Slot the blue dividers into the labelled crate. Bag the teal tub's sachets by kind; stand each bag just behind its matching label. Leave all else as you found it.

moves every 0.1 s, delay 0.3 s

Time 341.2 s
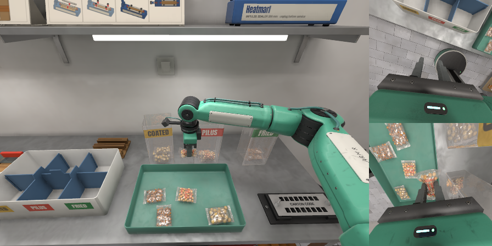C535 R504614364500600500494500600020e593561337 L374580277498599514598500517035e343572195 E491534

R519458522e502478497
R526473531
R531488539500501500500
R534498543
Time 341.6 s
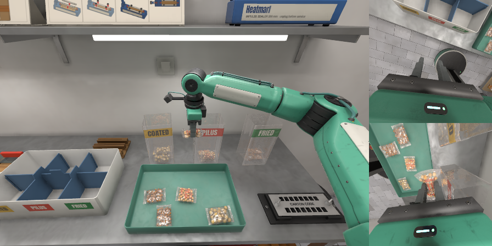C535 R507592369500600500495500600020e594551337 L374580277498599514598500517035e343572195 E491534

R533501541
R528502534
R521502526
R511501514
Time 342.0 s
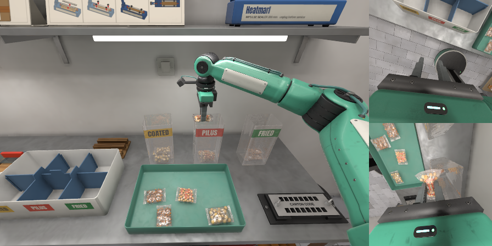C535 R519585385500600500496500600020e596548336 L374580277498599514598500517035e343573194 E491534

R504500504
hold
hold
R503508501
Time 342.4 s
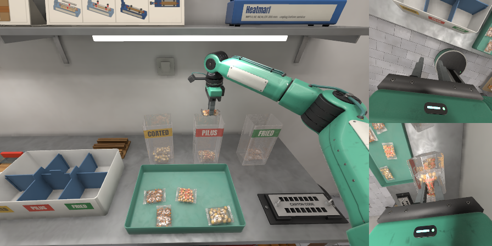C535 R527586397500600500496500600020e595549336 L374580276498599514598500517035e343573194 E491534

R504517503500499500500e500506501
R503529502e501511501
R502535500e500515502
R501538499e501518501
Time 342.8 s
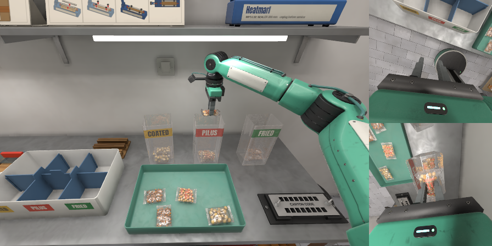C535 R528587398500600500496500600020e596550336 L374580277498599514598500517035e343573194 E491534

R501534499
R501527498
R501518498500500500528
R501509499
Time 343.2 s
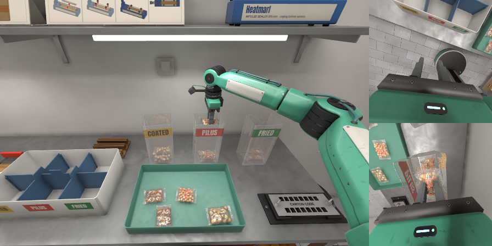C535 R528601398500600500495500600020e597555336 L374580276498599514598500517035e343573194 E491534

hold
hold
hold
hold
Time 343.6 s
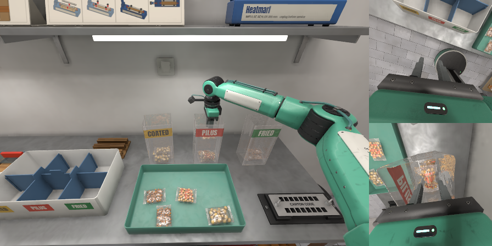C535 R528610398500600500495500600048e597560336 L374580276498599514598500517035e343573194 E491534

R501496499
R501480499
R501462499
R500453498e496477500
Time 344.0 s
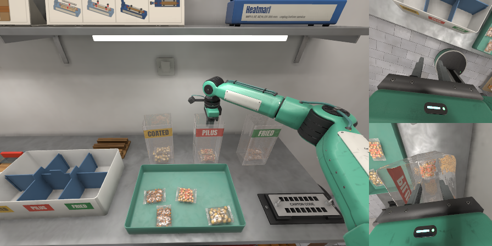C535 R528610398500600500495500600048e597560336 L374580276498599514598500517035e343573194 E491534

R499455494
R492465481500501500500
R485478467500502500500
R481490458500502500500
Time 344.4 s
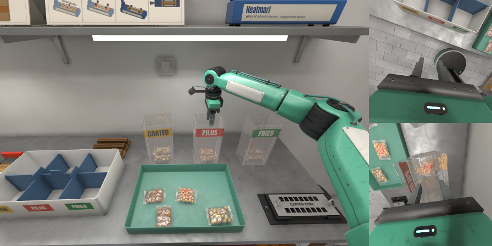C535 R528597398500600500495500600048e597554336 L374580276498599514598500517035e343573194 E491534

R479498453500502500500e506499497
R479506452500502500500e504500498
R479512453499502500500
R481523457499502501500
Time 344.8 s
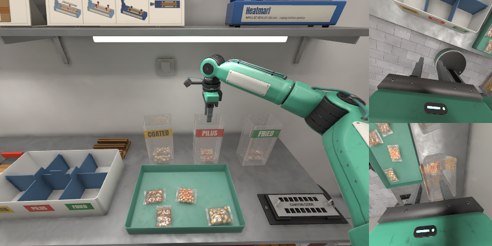C535 R522587386500600501497499600048e598550335 L374581277498599514598500517035e343573194 E491534

R483532462499502501500
R486539467499502500500
R487542470500502500500
R487543471500502501500e494518503
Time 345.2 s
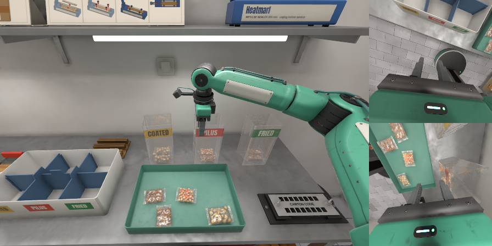C535 R514592367500600501500499600048e600551334 L374580277498599514598500517035e343573194 E491534

R487542471500502501500
R488542471500502500500
R488542472499502500500
R489536476499502501500
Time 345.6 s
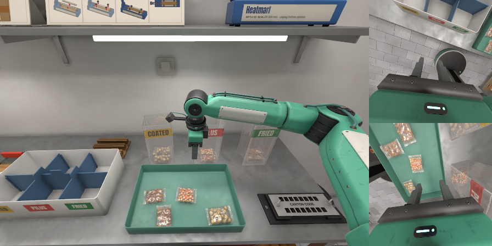C535 R507610354500600501503499600048e599559335 L374580277498599514598500517035e343573194 E491534

R492529479
R496518486
R499508493
R500502498
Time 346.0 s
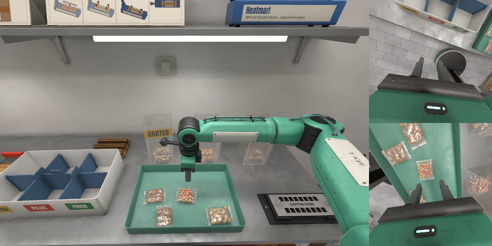C535 R502628343500600500506500600048e595569337 L374580277498599514598500517035e343573194 E491534

hold
hold
hold
R501517498500502500500
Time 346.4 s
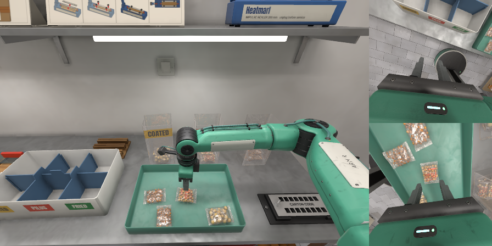C535 R501633339500600500507500600048e594572337 L374580277498599514598500517035e343573194 E491534

R501535498501504500500e497516499
R501541498e497520498
R501537499e497518498
R501534499
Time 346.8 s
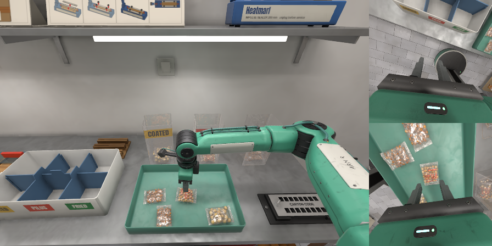C535 R501638339500600500509500600048e594573337 L374580277498599514598500517035e343573195 E491534

R501529499
R501517499
hold
hold
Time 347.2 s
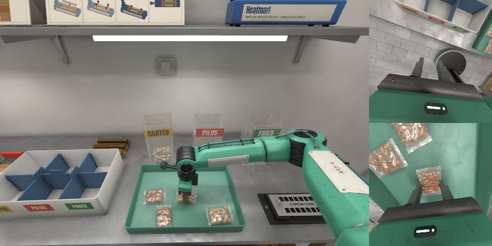C535 R501654339500600500510500599048e592581336 L374580277498599514598500517035e343573194 E491534

hold
R501500500500500500490
R501500500500500500490
R501500500500500500490
R501499499500500500490
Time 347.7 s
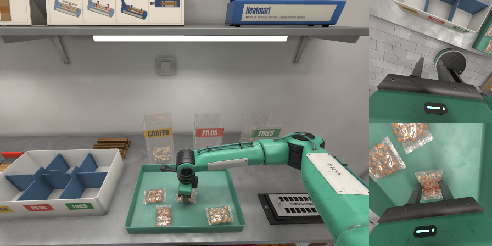C535 R501656339500600501510499599047e592583335 L374580277498599514598500517035e343573195 E491534

R501499499500500500490
R501499499500500500490
hold
hold
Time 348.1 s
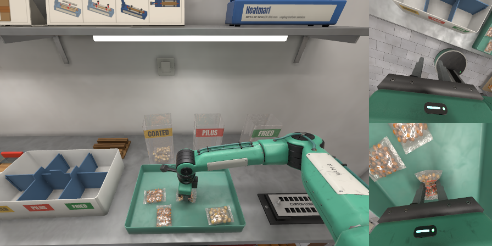C535 R501656339500600500510500600028e592583335 L374580277498599514598500517035e343572195 E491534

hold
R501500500
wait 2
R501493499
R501480499
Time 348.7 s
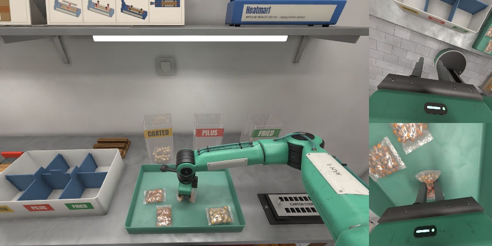C535 R501656339500600500510500600019e592583335 L374580277498599514598500517035e343573195 E491534

R502469501
R503464503
R505461508e506477502
R509457515500498500500
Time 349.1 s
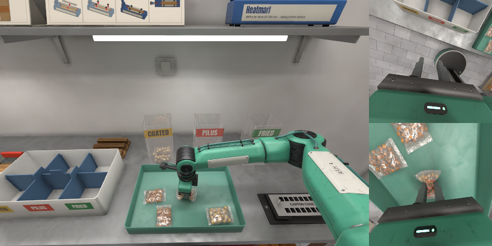C535 R501651339500600500510500599019e592582336 L374580277498599514598500517035e343573194 E491534

R511455521
R512455523500498500500
R513455524500498500500
R513456524500497500500
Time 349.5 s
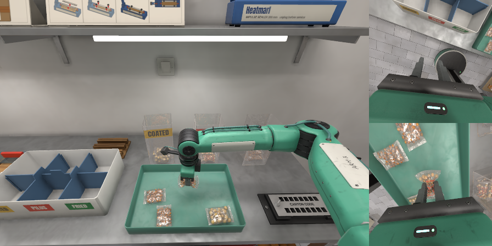C535 R503634344500600501508499600019e595572336 L374580277498599514598500517035e343573194 E491534

R513456524e504477498
R513456524500498500500e504476498
R513456524500498500500
R513456523500498500500
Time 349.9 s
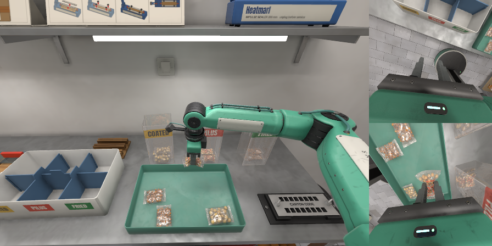C535 R508615354500600500505500600019e599563335 L374580277498599514598500517035e343573194 E491534

R514458525500498500500
R515461529500497500500
R518469534
R521480540500498499500e495491501
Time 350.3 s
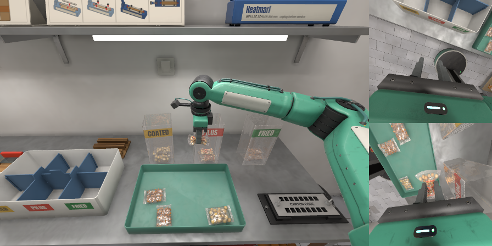C535 R513596365500600500502500600019e600554334 L374580277498599514598500517035e343572194 E491534

R523491543500497499500e495494501
R523498544501497500500e491498504
R521502540e491501504
R517503532501499500500
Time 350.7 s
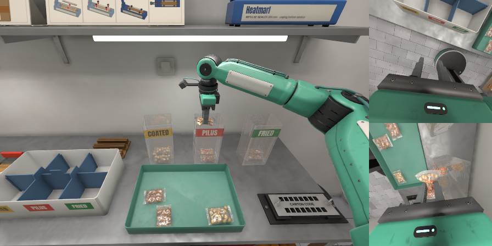C535 R520585381500600499498501600019e599549334 L374580277498599514598500517035e343573194 E491534

R511502521
R505501509
R502500501
hold
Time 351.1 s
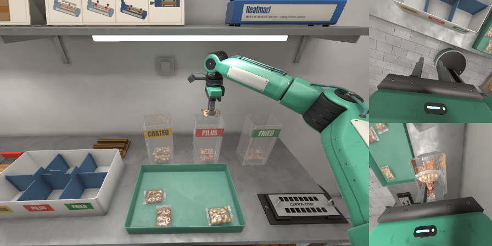C535 R528586397500600499495501600019e596548335 L374580276498599514598500517035e343573194 E491534

hold
hold
hold
hold
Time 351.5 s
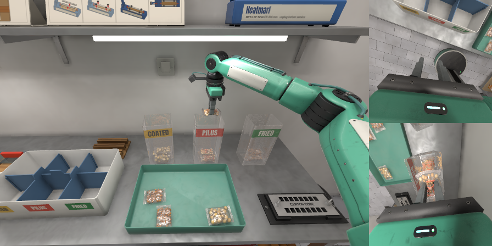C535 R528586398500600500495500600019e595548336 L374580276498599514598500517035e343573194 E491534

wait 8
R501500499
R503507501
R504516503
R503528502
R502536500
R501538499e501515501
R501535499
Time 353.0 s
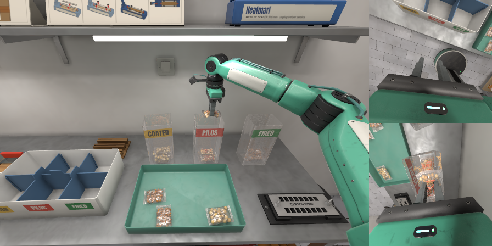C535 R529589399500600500495500600019e596550336 L374580277498599514598500517035e343573194 E491534

R501527498
R501518498500500500529
R502508499
hold
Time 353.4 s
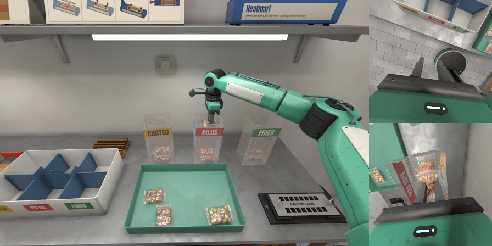C535 R529604399500600500495500600019e597556336 L374579276498599514598500517035e343572194 E491534

hold
hold
hold
R501497499
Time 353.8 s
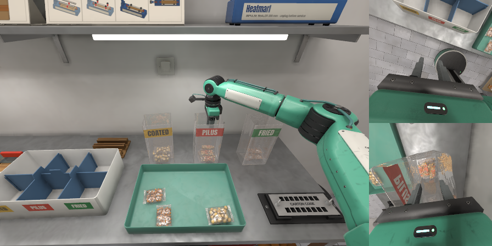C535 R529609399500600500495500600048e597559336 L374579276498599514598500517035e343572194 E491534

R501481499
R501463499
R501454499
R501455495
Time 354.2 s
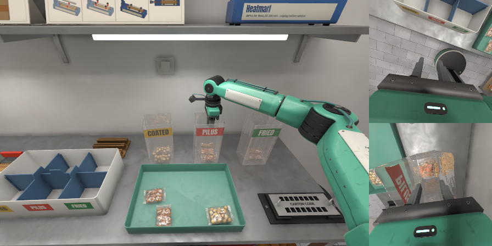C535 R529609399500600500495500600048e597559336 L374579276498599514598500517035e343572194 E491534

R501465481500501500500e505483497
R501477465e517488492
R502491454e524496489
R501502450e525502488
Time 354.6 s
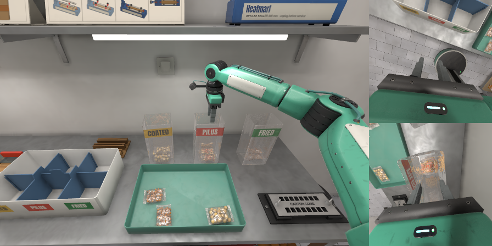C535 R529592399500600500495500600048e597552336 L374579276498599514598500517035e343572195 E491534

R501512450
R501519451
R501526454
R500530456
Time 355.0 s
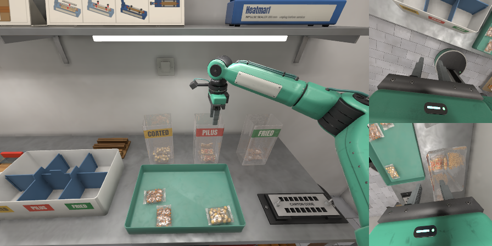C535 R529588382500600501496499600048e606549331 L374580277498599514598500517035e343573194 E491534

R501532457
R501532458e513512492
R501532459
R500532459
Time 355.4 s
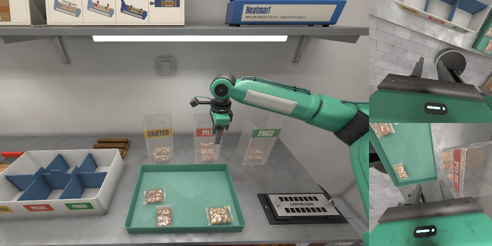C535 R529598362500600501496499600048e615555327 L374580277498599514598500517035e343573194 E491534

R500532458
R501531459
R501531459500500501500
R501531460
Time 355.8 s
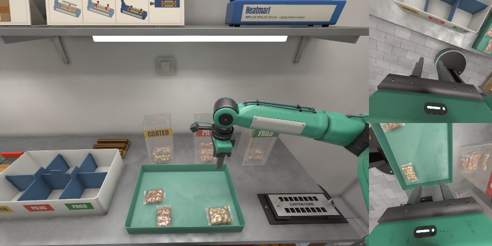C535 R530612345501600500496500600048e620561324 L374580277498599514598500517035e343573194 E491534

R501527464e502513497
R501521471e500508499
R500513482e500507500
R500507491e500506500
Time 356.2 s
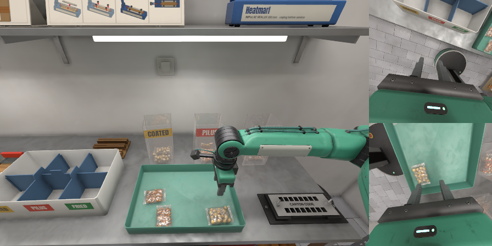C535 R530626328500600501496499600048e623568322 L374580277498599514598500517035e343573194 E491534

Re501501500
R501500498
R501499499500501500500
hold
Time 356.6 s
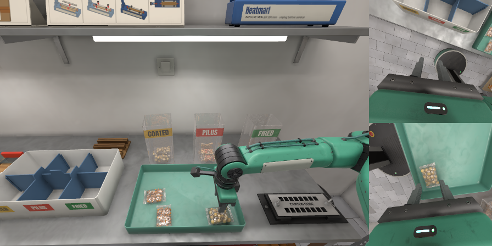C535 R530633319500600501496499600048e623571321 L374580277498599514598500517035e343573195 E491534

hold
R506517499500495500500
R510535498500490500500
R509541498
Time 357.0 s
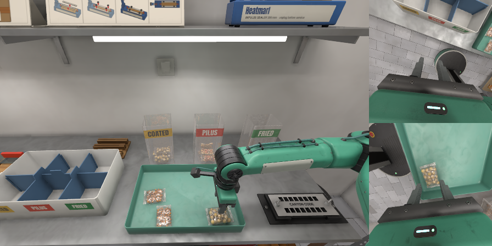C535 R530633319500600500497500600048e622571322 L374580277498599514598500517035e343573194 E491534

R504537499500497500500
R501533499
R500529499
R500517499
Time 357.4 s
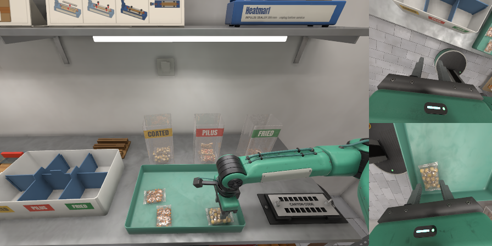C535 R532645319500600500489500599048e624577319 L374580277498599514598500517035e343573194 E491534

R501506499
hold
hold
R501500499500500500490
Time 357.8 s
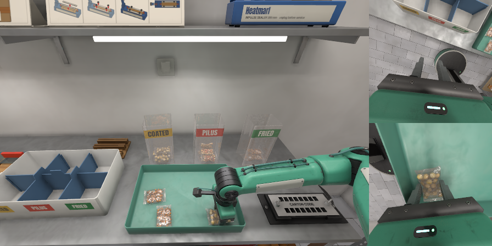C535 R533656319501600500488500599048e623583319 L374580277498599514598500517035e343573194 E491534

R501500499500500500490
R501500499500500501490
R501500499500501501490
R501500499500501500490
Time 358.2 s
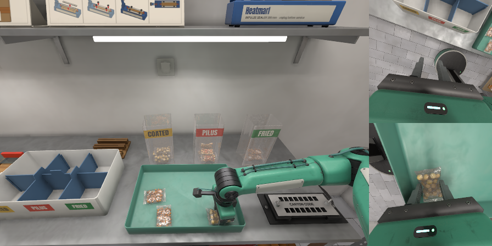C535 R533656319500600500488500599038e623583319 L374580277498599514598500517035e343573195 E491534

hold
hold
hold
hold
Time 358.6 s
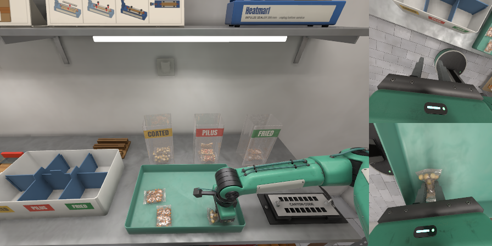C535 R533657319500600500488500599020e624583318 L374580277498599514598500517035e343573195 E491534

hold
R500497499
R501486500e500491502
R500474501e502485503
R498465503e499481505
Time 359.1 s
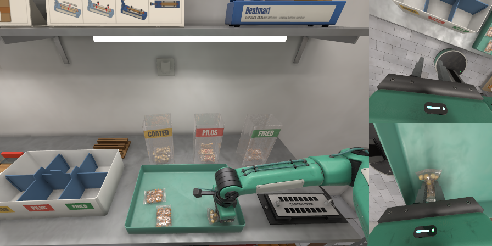C535 R533657319500600500488500599020e624583318 L374580277498599514598500517035e343573195 E491534

R494463507
R486463517
R479464526500499500500
R476465529
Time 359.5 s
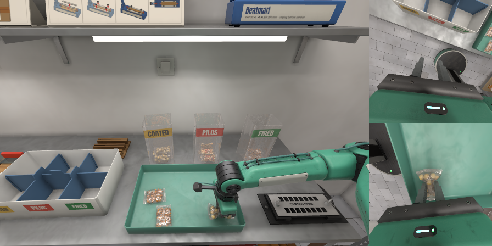C535 R532647320500600500488500599020e624577319 L374580277498599514598500517035e343573195 E491534

R476466530
R476466530
R475466530
R475466530
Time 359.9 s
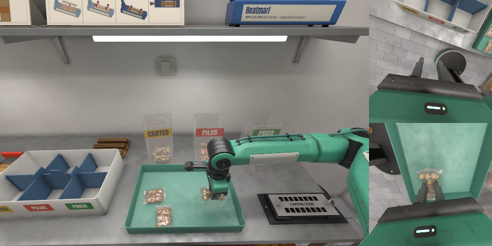C535 R524632329500600500487500599020e616570326 L374580277498599514598500517035e343572195 E491534

R475466531e472481515
R476466530
R476466530
R485478519
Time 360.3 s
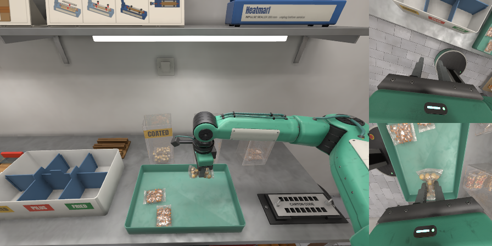C535 R513617342500600500487500599020e605564333 L374580277498599514598500517035e343573194 E491534

R495491507
hold
R502499499500500500493
hold
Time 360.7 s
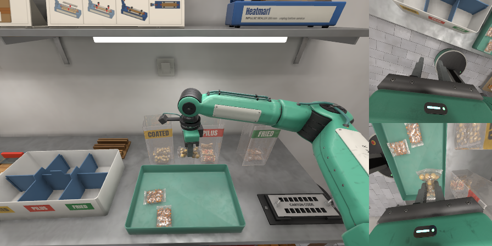C535 R503605354500600500487501599020e594558337 L374581277498599514598500517035e343573194 E491534

hold
R496495505
R489487514
R480480524
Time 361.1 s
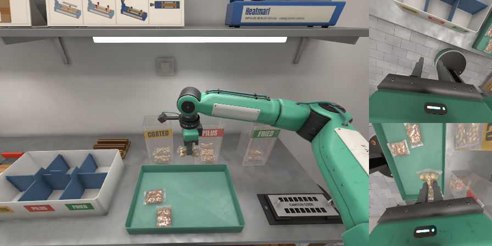C535 R503605354500600499487501599014e594558337 L374581277498599514598500517035e343573194 E491534

R475476531
R473473534
R472472534501499500500
R471475535e457484504
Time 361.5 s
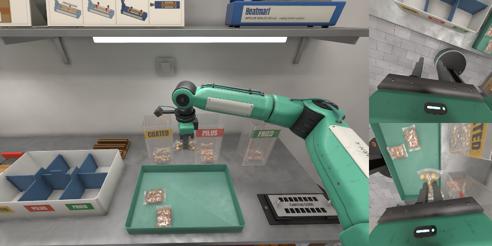C535 R498600360500600499487501599013e587555339 L374581277498599514598500517035e343573194 E491534

R470480537e454486502
R470486538e449490501
R469493539e445496498
R472499535e445498496
